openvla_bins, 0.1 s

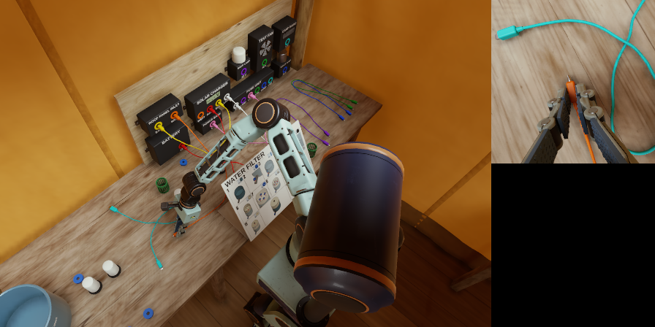R -263 264 1278, -32 70 64, -55 -69 47, 11. Base. Camera 1229, 1 -57 -82

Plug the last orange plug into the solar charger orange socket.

128 121 119 128 128 128 0 128 128 128
